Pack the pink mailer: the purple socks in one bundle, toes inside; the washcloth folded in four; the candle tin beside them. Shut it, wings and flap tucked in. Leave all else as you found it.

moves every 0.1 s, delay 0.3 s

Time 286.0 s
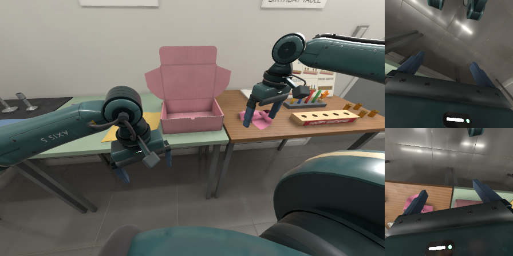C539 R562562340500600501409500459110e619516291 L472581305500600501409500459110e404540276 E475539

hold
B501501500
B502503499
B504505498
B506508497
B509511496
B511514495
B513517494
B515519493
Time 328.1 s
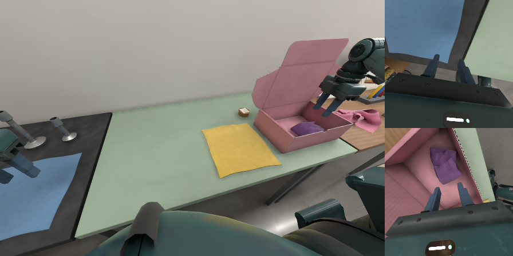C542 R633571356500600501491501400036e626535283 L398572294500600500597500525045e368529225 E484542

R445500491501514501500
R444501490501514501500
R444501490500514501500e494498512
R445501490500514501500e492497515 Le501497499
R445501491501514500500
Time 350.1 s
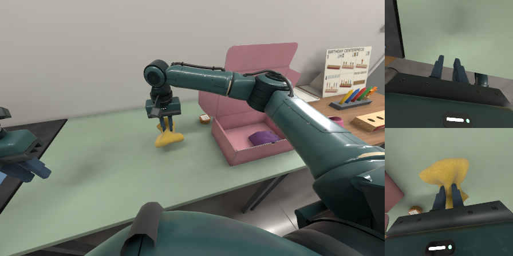C542 R482581345500600500402500481015e553535327 L407573294500600500597500525025e368527229 E484542

hold
R500500500
hold
hold
R500500500500499500500
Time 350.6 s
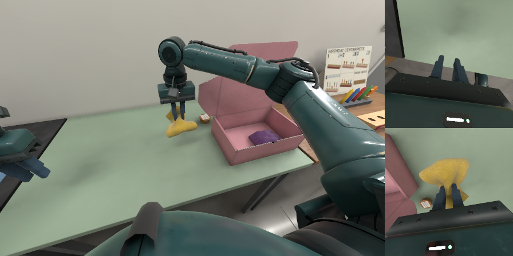C542 R492569346500600500403500477015e563529326 L407572294500600500597500525025e368526229 E484542

R501500500
R515500498
R536499495
R550499493499499500500
R552499492
R551500494
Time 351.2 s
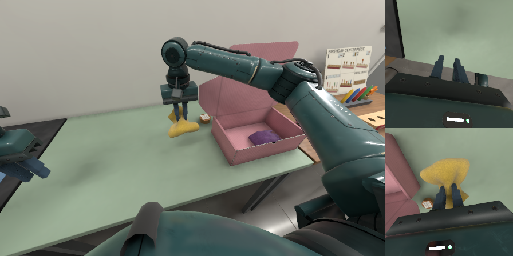C542 R497569345500600500403500476015e566529326 L407572294500600500597500525025e369526229 E484542

R552500497e546502482
R552501502e544499479
R551502507
R550504511
R548505514
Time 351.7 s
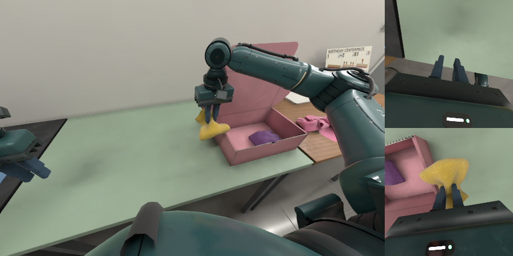C542 R524570342500600500403500476015e591532319 L407573294500600500597500525025e368527229 E484542

R542512514
R533521512
R522533509
R512542507
R506545505
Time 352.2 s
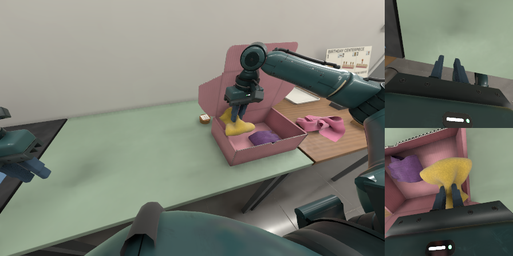C542 R548574348500600500403500476015e608534307 L407572294500600500597500525025e368527229 E484542

R503541503
R501536501
R500532500501499500540e499507500
R500522500500499500540e501503499
R500511500500500500540
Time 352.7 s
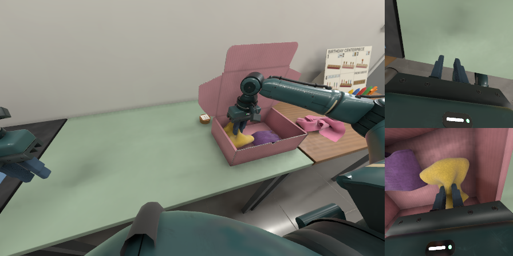C542 R554595350500600499403500476015e612541303 L407572294500600500597500525025e368527229 E484542

R499506500500500500540
R499505499499500500537
R500505499
hold
hold
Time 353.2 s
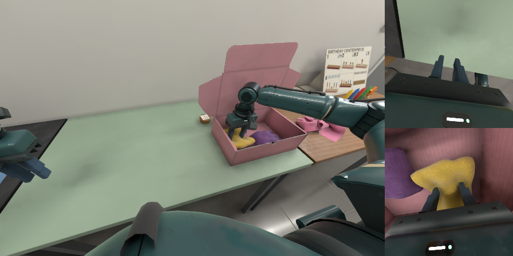C542 R553601351500600501403501475053e612542304 L407573294500600500597500525025e369527229 E484542

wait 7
R501504499
hold
hold
hold
hold
R498486501 L488498497
R493471501 L475495494
R483474500 L469494491
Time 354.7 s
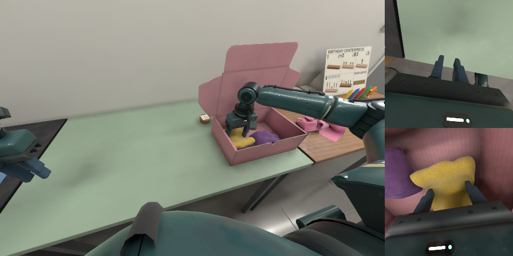C542 R553601351500600500403500475075e611542304 L407572294500600500597500525025e369527229 E484542

R475487497 L469494491
R468496494 L470494492
R462499490 L472495492
R456500487e473500519 L482497494
R451500486e469500520
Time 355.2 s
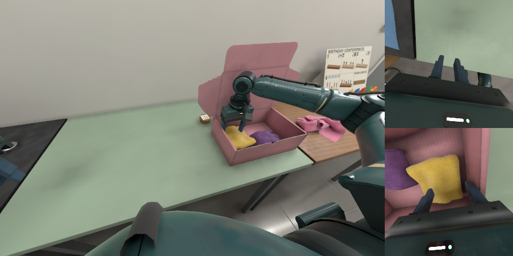C542 R546592350500600499403500475076e608540307 L393570290500600500597500525025e368529221 E484542

R449500486e463501521
R448501486e460501520
R448500486
R448500485501500501500
R449500485 L500500500
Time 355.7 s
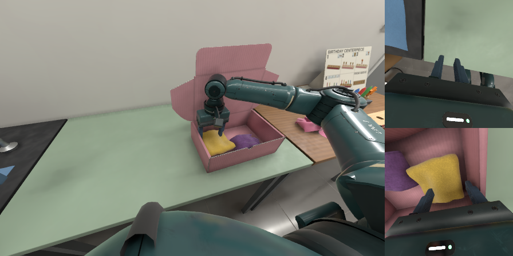C542 R521592344501600499403501475076e593541318 L387569289500600500597500525025e368530217 E484542

R449500486
R449500486
R448500485e450496504
R449500485e451497500
R449499486e451498497
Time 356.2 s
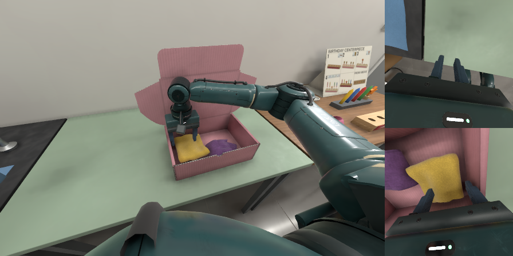C542 R493592337500600500403500476076e570542326 L387568289500600500597500525025e368530218 E484542

R449500486
R448501486
R448499486
R450500486
R454500487
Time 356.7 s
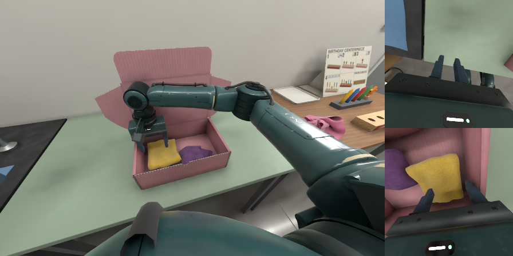C542 R466592330500600499403500476076e543541326 L387569289500600500597500525025e368530217 E484542

R459500488
R467500491
R475499494e476494484
R486499497
hold
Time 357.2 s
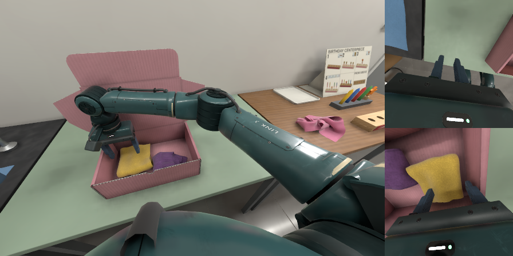C542 R441592324501600499403500475076e517541317 L387569289500600500597500525025e368530218 E484542

hold
hold
R509480499
R518461498500500500512
R525454499
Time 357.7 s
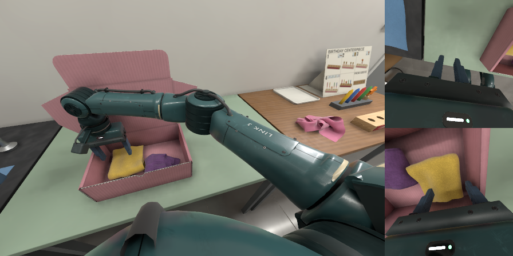C542 R436592323500600499403500475076e511540313 L387569289500600500597500525025e368530217 E484542

R528461499
R536473504501500500500
R544485508e541492519
R550495512502500500500
R552499513
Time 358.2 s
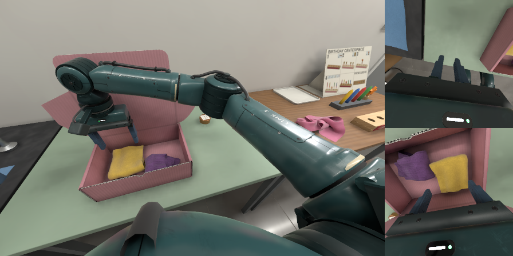C542 R447574322499600500403499475088e520533318 L387569289500600500597500525025e368531217 E484542

R553501514501500500500
R553501514501500500500
R553502514502500500500
R553502514
R553501514501500500500
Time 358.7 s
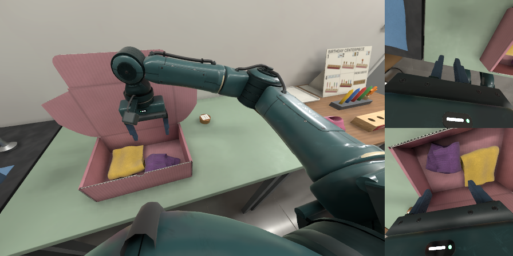C542 R474571328498600504403499475088e545532326 L387569289500600500597500525025e368530217 E484542

R553501514502500500500e551501493
R553501514e551500489
R552501514502500500500e551500485
R551502514
R549501516502500500500
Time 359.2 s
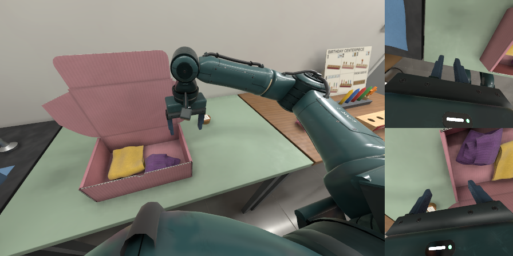C542 R502573334497600508403500475088e573535325 L387569289500600500597500525025e368531217 E484542

R543504522503500500500
R536508529504501500500
R526512538506501501500
R517514545507500502500
R507517548507500502500
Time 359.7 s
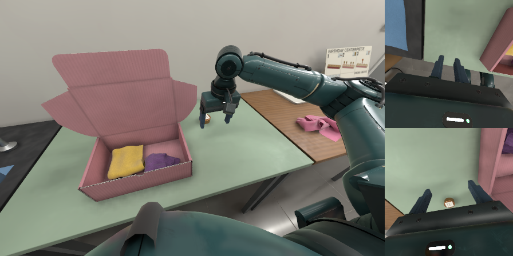C542 R527573343497599512403500475088e597535315 L387568289500600500597500525025e368530218 E484542

R498519547506500501500e489505507
R488520545
R480521543
R474523542
R474521539
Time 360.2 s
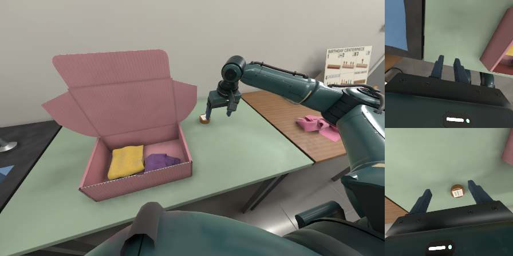C542 R533582366494597523403500475088e600540314 L387569289500600500597500525025e368531217 E484542

R482513524
hold
hold
hold
hold
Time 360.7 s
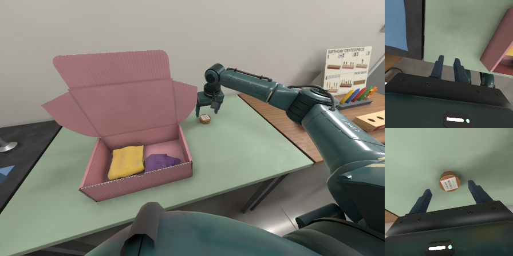C542 R523591384494597522403500475088e583544322 L387569289500600500597500525025e368531217 E484542

R499500500
hold
R499500500
R499500500
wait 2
R498514504500500500493
R496527507
R496530507
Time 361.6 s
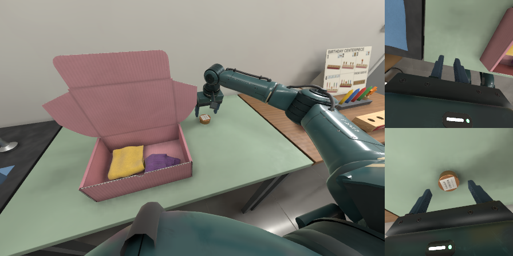C542 R523591384494597523403500476088e582544322 L387569289500600500597500525025e368531217 E484542

R499522504e497505500
R500512501e499502500
hold
hold
R500500500500500500460
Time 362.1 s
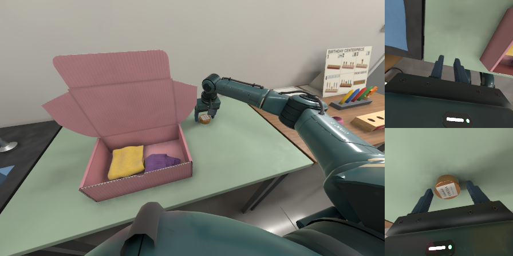C542 R522602387494597523403500475081e579548323 L387569289500600500597500525025e368531217 E484542

R500500500500500500460
R500500500500500500460
R500500500500500500460
R500500500500500500460
R500500500500500500490
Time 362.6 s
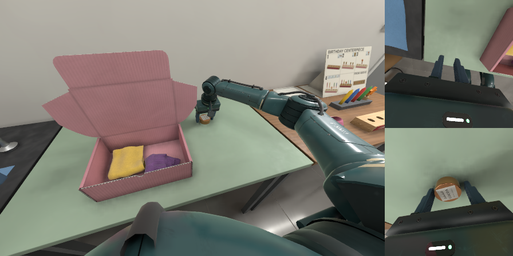C542 R522603387494597523403500476066e579548323 L387569289500600500597500525025e368531217 E484542

R500500500500500500490
R500500500500500500490
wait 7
R501500500
hold
hold
hold
R501481496
R503462490
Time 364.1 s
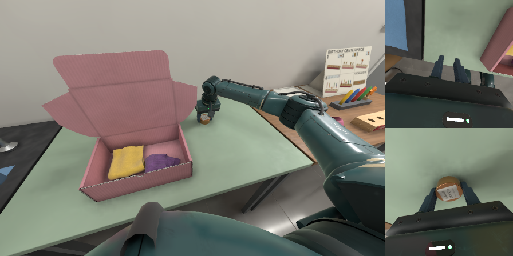C542 R522603387494597523403500476058e580548323 L387569289500600500597500525025e368531217 E484542

R508456482
R512464475
R516471468
R519476463e532488486
R521477461
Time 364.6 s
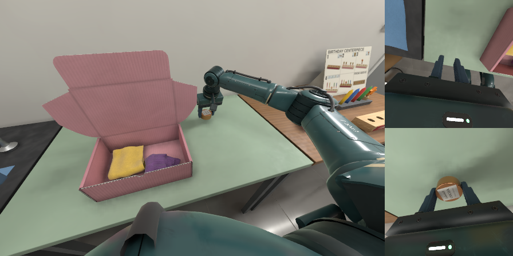C542 R523591383494597523403500475058e584544322 L387569289500600500597500525025e368531217 E484542

R521478461
R520477460
R519479463
R512487477
R505496491
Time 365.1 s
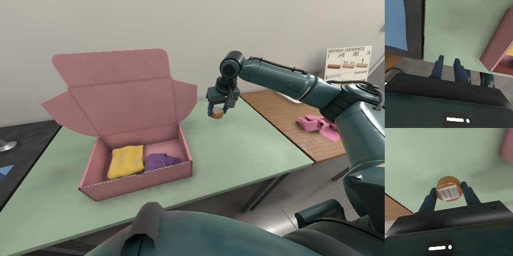C542 R533577364494597524403500475058e600537314 L387568289500600500597500525025e368530218 E484542

hold
hold
B499501500
B495505500
B486512500
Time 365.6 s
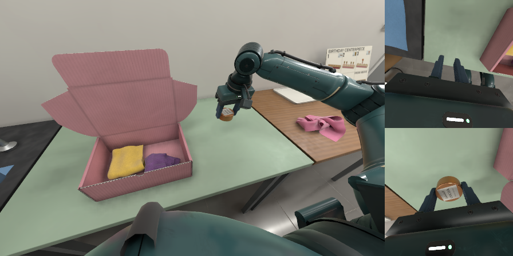C542 R538571353494597523403500475058e606536309 L387568289500600500597500525025e368530218 E484542

B477521500
B470527499
B467530499
B467529499
B472525500
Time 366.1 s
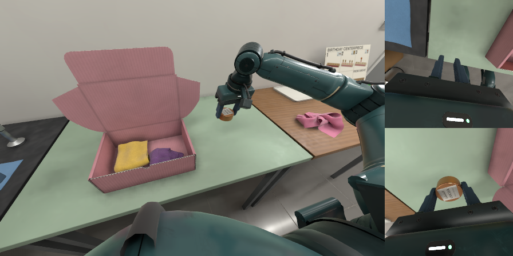C542 R538571353494597523403500475058e607536311 L387568289500600500597500525025e369530219 E484542

B480518500
B490510500
hold
hold
hold
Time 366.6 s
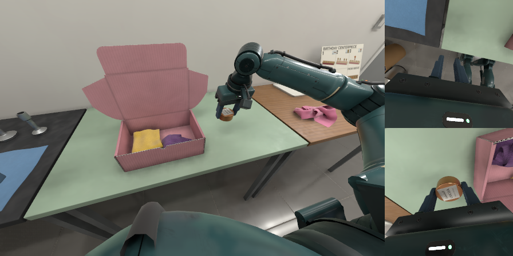C542 R538571353495597523403501475058e607536310 L387568289500600501597500525025e368530219 E484542

hold
hold
hold
R478499505
R457498510
R445499512500499500500
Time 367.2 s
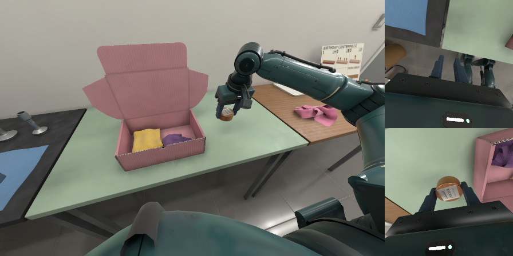C542 R538571353494597523403500475058e606536309 L387568289500600500597500525025e368530218 E484542

R446499511
R447501509
R447503507e453496516
R447505505e452497513
R448507504e454500509
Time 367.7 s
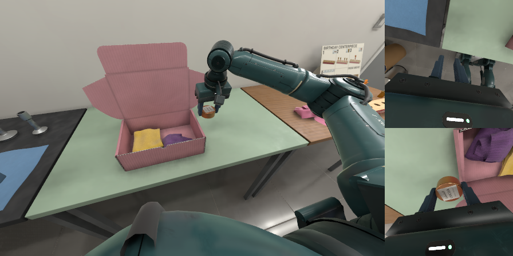C542 R518571358494597523403500475058e589536320 L387568289500600500597500525025e368530218 E484542

R455515505501500501500e458503506
R464524508
R478535512
R490542513
R497542510
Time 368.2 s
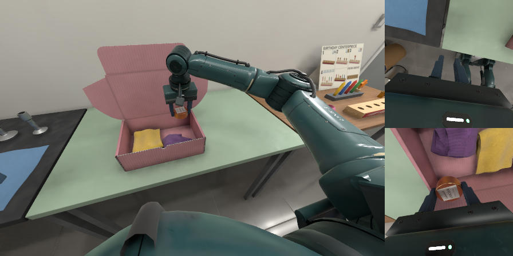C542 R491575362494597523403500475058e564535327 L387569289500600500597500525025e368530218 E484542

R499536505
R500531501
R501527500500499500515
R500517500
R500506500
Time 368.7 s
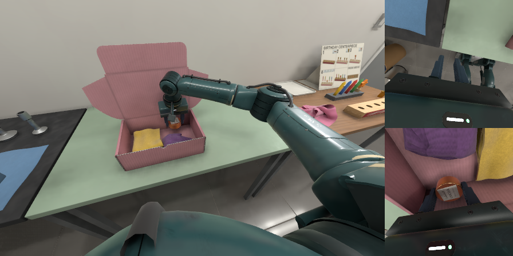C542 R485594367494597523403500475058e558544327 L387568289500600500597500525025e368530218 E484542

hold
R501500500
hold
hold
hold
